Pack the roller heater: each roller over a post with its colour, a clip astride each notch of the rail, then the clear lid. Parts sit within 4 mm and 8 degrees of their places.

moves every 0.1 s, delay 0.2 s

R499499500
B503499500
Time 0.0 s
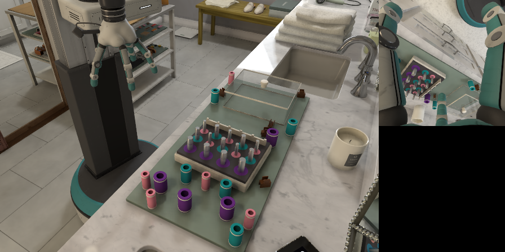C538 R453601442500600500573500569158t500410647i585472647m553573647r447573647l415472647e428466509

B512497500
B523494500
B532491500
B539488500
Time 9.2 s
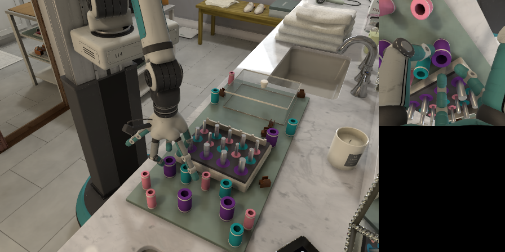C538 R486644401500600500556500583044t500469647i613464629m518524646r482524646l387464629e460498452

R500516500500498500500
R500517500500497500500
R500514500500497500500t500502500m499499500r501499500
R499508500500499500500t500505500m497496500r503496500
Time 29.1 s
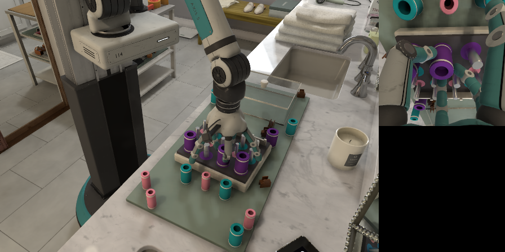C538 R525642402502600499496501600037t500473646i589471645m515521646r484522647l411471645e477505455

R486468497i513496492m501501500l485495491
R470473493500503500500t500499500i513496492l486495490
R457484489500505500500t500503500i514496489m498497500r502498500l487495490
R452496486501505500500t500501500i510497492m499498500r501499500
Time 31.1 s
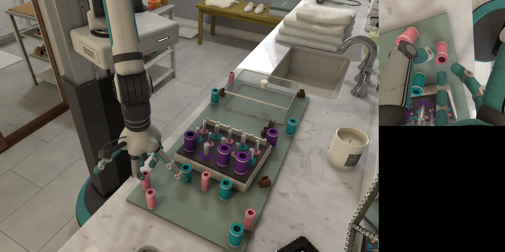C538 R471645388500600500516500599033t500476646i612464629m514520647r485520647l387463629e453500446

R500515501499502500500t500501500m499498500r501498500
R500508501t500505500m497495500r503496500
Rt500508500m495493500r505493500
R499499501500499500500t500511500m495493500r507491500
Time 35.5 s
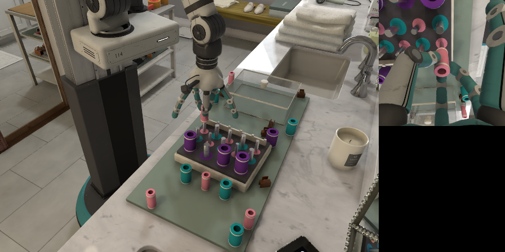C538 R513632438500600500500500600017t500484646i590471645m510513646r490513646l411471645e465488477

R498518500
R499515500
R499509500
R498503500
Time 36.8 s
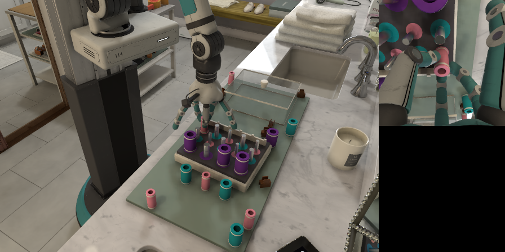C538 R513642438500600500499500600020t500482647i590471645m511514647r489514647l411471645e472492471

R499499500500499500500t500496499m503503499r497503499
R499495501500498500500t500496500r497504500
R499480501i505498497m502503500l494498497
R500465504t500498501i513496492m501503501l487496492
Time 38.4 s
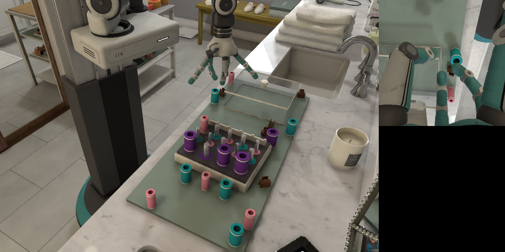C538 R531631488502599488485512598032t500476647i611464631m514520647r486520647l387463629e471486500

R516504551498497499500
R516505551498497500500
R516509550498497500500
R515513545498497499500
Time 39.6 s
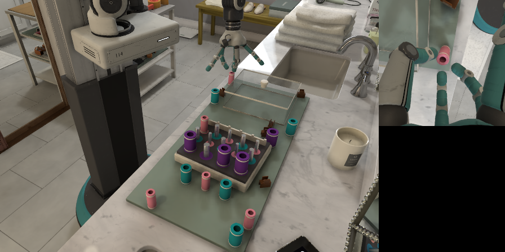C538 R545643528504598480479520596033t500476647i611464631m514520647r486520647l387463629e487498520

R500516500500497500500
R500514499500497500500t500502500i502499498m499499500r501499500
R499508499500499500500t500506500m497496500r503496500
R499502500500501500500t500509500m495493500r505493500
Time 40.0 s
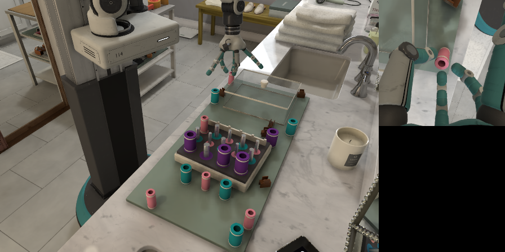C538 R545648528505598480475520595033t500476647i611464631m514520647r486520647l387463629e490501521

Rt500506500i501500499m493491500r507491500
R499498500500502499500t500506500m497496500r503495500
Rt500504498m498498498r502498498
R499499499501501500500t500511494i499500501m496495495r505495495l504501504
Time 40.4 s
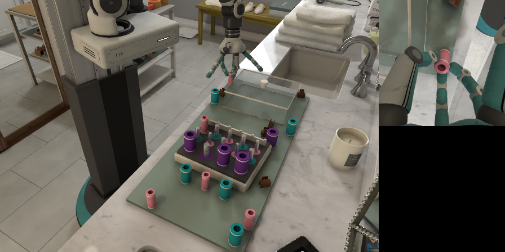C538 R545650528504598480475520595020t500482648i612463630m511514648r489514648l387463629e491502522

R499500499501501500500t500516490i496501504m492490492r508490492l506502505
R499497499500502500500t500516490i493502506m491488491r509488491l506502505
R499481498i492502506r509487491l506502505
R499464495500501499500i493502505l506502505
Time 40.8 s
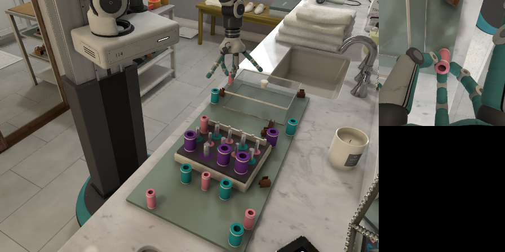C538 R545650528504598481478520595018t500485646i609464632m511515647r490515647l391465633e491502522

R496457486500502499500t500514492i495502504l506502505
R495457475500504500500i494502504r509488492l506502504
R495465463500505501500i494502504l506502504
R494475455500506501500i497501502
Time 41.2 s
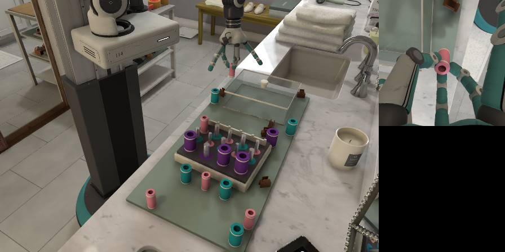C538 R544635524505598481481520596017t500485646i602467638m510514646r490514647l398467638e480492515

R494484450500508500500i497501502l505502503
R493490448500508500500
R493494447500508500500
R493496447499508500500l504501502
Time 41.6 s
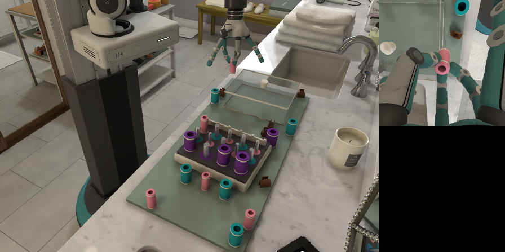C538 R542626506503598481489519598017t500485646i597468641m510514646r490514647l403468641e474488508

R493496448499508500500
R493496448499507500500
R493496447499508500500l503501501
R493496447499508500500
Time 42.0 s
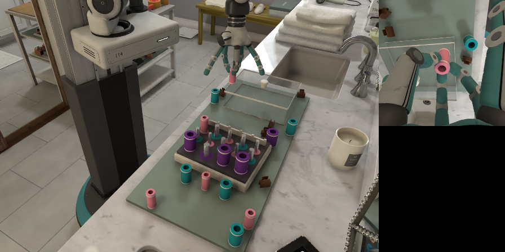C538 R539623480500598481503519598017t500485646i595469643m510514646r490514647l407470644e470486497

R493495448499508500500
R493495448499508500500
R493496447499508500500
R493498447499507500500
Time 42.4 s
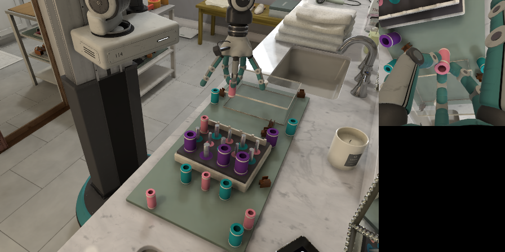C538 R536622457497598481514519597017t500485646i595469643m510514646r490514647l410471645e470487489

R493502449499507500500
R493507452499507500500
R495513465499505500500
R496516480499503500500
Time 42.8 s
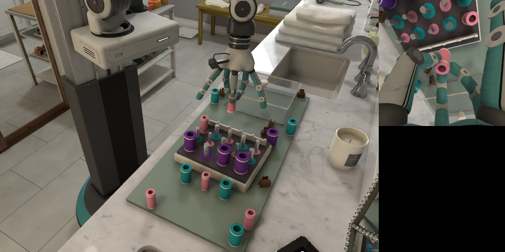C538 R533622436495598481524519595017t500485646i595469643m510514646r490514647l410471645e472489482

R498510492
R499503499
hold
Rm490489492r510488491l501500500
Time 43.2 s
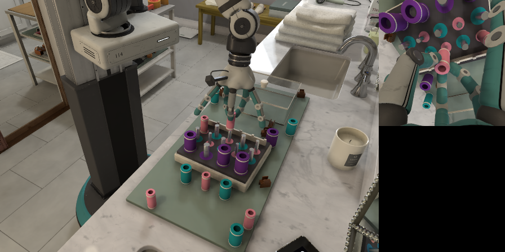C538 R532628426494598481529520594017t500485646i595469643m510514646r490514647l410471645e476493476

hold
R498500500501500499500
R498500500502500498500
R498500499503500498500
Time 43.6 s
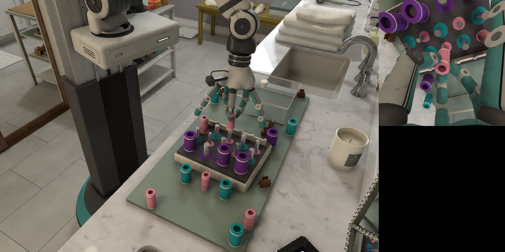C538 R532628426494598481529520594017t500485646i595469643m510514646r490514646l411471645e476493476

R498500499504500499500
R498501499504500499500
R499501500503500498500
R499503500
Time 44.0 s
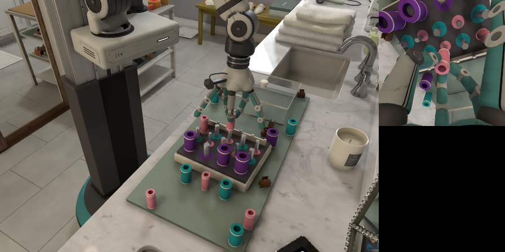C538 R532629426497599487530514595017t500485646i595469643m510514646r490514646l411471645e475493474

R498506500
R498510500
R499514500
R499518500
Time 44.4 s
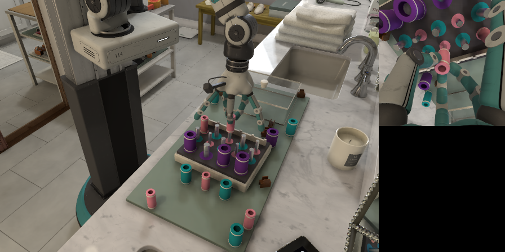C538 R532631426498599488530512595017t500485646i595469643m510514646r490514646l411471645e476494473

R499518500
R498514500
R498509500
hold
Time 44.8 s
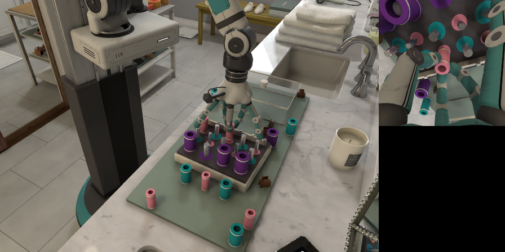C538 R532639426498599488530512595017t500485646i595469643m510514646r490514646l411471645e480498470

R499500500
hold
hold
Rt500510494m493492494r508491493
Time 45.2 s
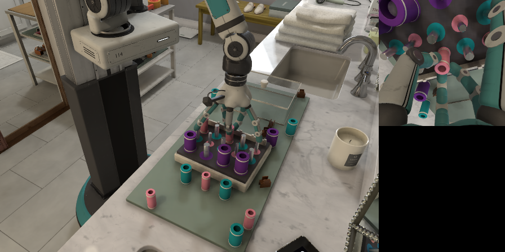C538 R532641426498599488530512595017t500485646i595469643m510514646r490514646l411471645e481498469

R499499500500499500500t500503498m497497498r503497498
R499499500500498500500t500499500m500501500r500501500
hold
R498499500500499500500m500501500r500501500
R498499500500498500500t500499500m500501500r500501500
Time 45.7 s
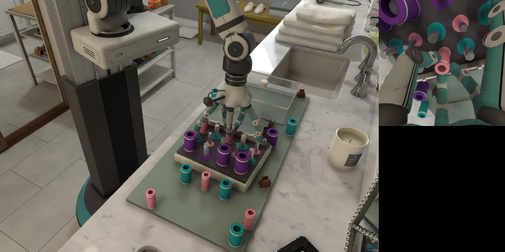C538 R532641426498599488528512595021t500483646i595469643m511516647r489516647l411471645e481498470

Rt500496500i502499499m502502500r498502500l497499499
R499496500500499500500t500494499m503504499r497503499
R502481501500500500500t500496500m502503500
R507467504501503500500i505498496m501501500r500501500l489496494
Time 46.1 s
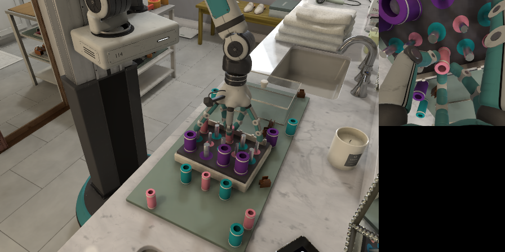C538 R532640426498599488526512596026t500480646i597468642m512517646r487517647l409470644e481498470

R521468509502508499500t500496501i511497491m502502501r499502501l487496492
R535479514502514498500t500494500m503503500r498504500l487496492
R544492516502517498500t500495500l488496491
R546502517503517498500r498503500l491497492
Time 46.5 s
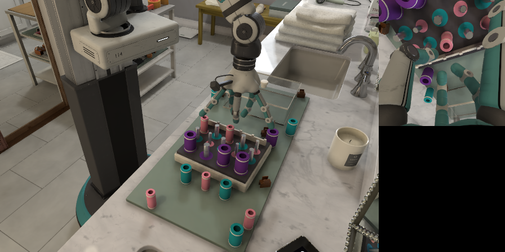C538 R539629428498599489534511593031t500477646i601467639m514520647r486519647l399467639e478495473

R545507518503517498500l494498494
R544509518503518497500i505498496
R544510517503518497500l497499498
R544512517503518498500i505498496
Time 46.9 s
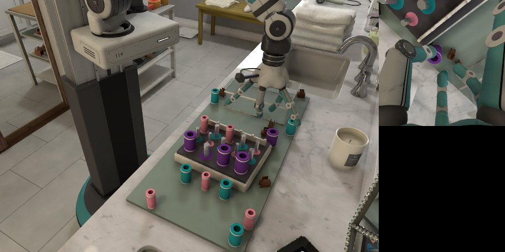C538 R560630436498600494558506581039t500473646i604466637m516522646r484522646l389464631e488501475

R543517517503517498500i504499496
R540521515503515498500i504499496
R528522511502511499500
R514520506501506499500i506498494
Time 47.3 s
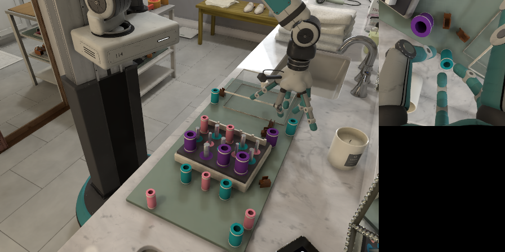C538 R580637443499600498578502563039t500473646i608465633m516522646r484522647l387463629e501514475

R504511502
hold
R499499500i504499496
hold
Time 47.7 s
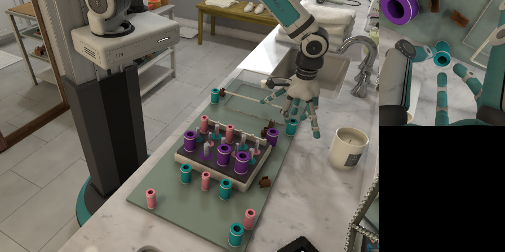C538 R586644446500600500583500556039t500473646i609465632m516522646r484522647l387463629e507523475

R499500500
R499506500500499500500
R499514500500498500500
R499517500500497500500
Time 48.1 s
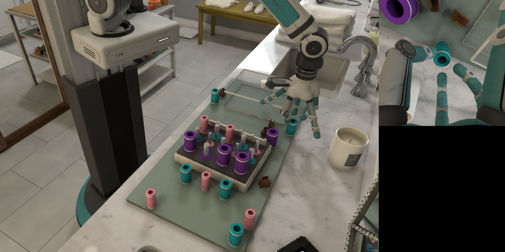C538 R586646446500600500582500557039t500473646i609465633m516522646r484522647l387463629e508524475

R499515500500497500500t500501500m499499500r501499500
R498507500t500505500m497496500r503496500
R498501500500501499500t500508500m495494500r505493500
Rt500510500m494492500r506491500
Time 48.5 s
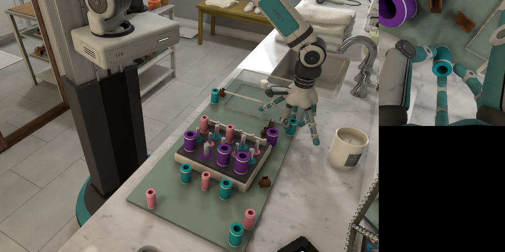C538 R586652446499600500580500559038t500473646i609465633m516522646r484522647l387463629e510527474

R498499500500501500500t500504500m498497500r502497500
R499499500500502500500t500504497i503499497m498497497r502496497l502501501
R499500500500502500500t500510493i500499500m495493494r505492493l504502504
Rt500515490i497501503m492489492r508488491l506502505
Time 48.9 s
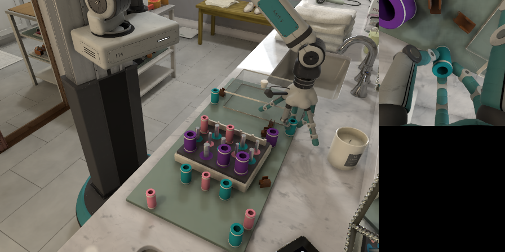C538 R586652446500600500582500557027t500479647i609465633m513517647r488518647l388463629e510527474

R498496500500502500500t500514492i495501504m492491494r508489493l506502505
R495482497500503500500i494502505l506502505
R490468492500504500500i494502504m492491494r507489494l506502505
R481464482500508500500l506502504
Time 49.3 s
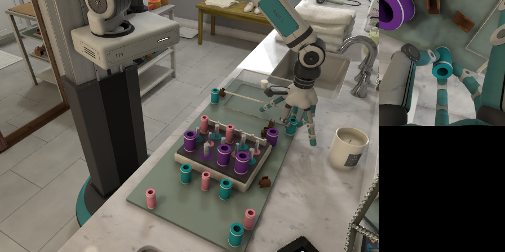C538 R586651446500600500583500555024t500481645i606466636m512516645r488517646l393465634e510527474

R473468474500512500500i497501502l506502504
R468473469500514500500i495502503l506502504
R466477467500515500500i494502504l507502504
R465481466500516500500
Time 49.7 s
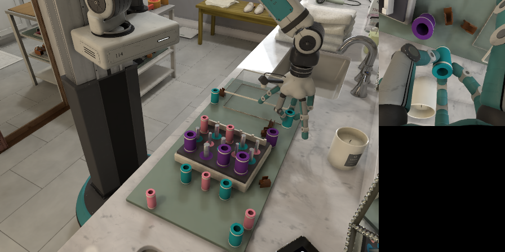C538 R577637437500600500590500543024t500481645i600467639m512516645r488517646l400468639e502517472

R464483466500516500500i496501502l505502503
R464484465500516500500l505502502
R464485465500516501500
R464489465500516501500i498501501l504501501
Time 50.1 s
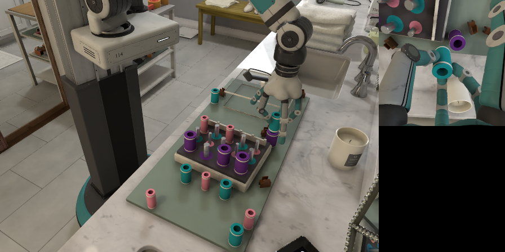C538 R560628420501600500599499517024t500481645i593470643m512516645r488517646l407470644e489507466

R466494467500516500500
R475503475500512500500i497501501l501500501
R484511485500507500500
R492510494
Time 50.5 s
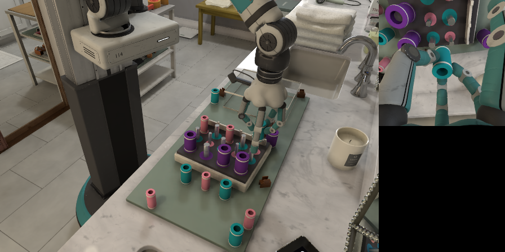C538 R547625407501600500600499496024t500481645i592470644m512516645r488517646l411471645e483504462

hold
R499499501499500501500
R499498500
hold
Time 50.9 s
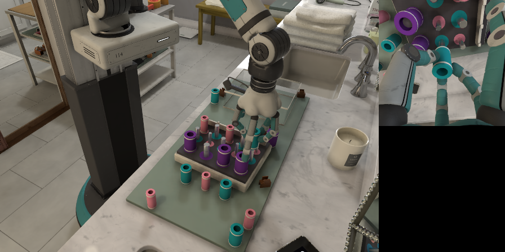C538 R544629405500600500600500492024t500481645i590471645m512516645r488517646l411471645e483506459

hold
R499503500
R499506500
R499507500
